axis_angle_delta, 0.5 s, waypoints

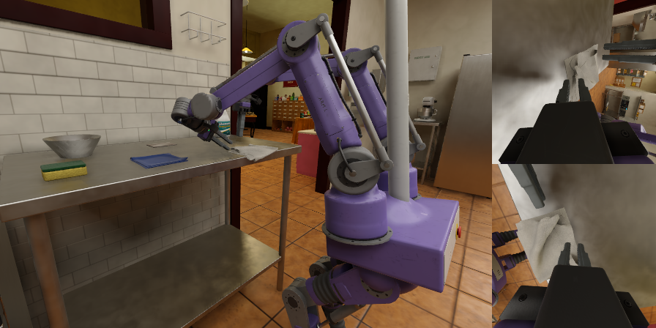R 482 63 973, 3 10 -99, 95 -31 0, 14. L 436 170 940, 0 -82 -57, 0 -57 82, 16. Camera -283 774 1102, 69 -68 -25, -70 -71 2

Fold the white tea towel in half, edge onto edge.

right position: -0.8 -3.0 -0.5; rotation: -0.05 0.08 -1.00 32.7; gripper: 1.0
left position: 1.2 -2.3 1.5; rotation: 1.00 -0.01 -0.01 16.6
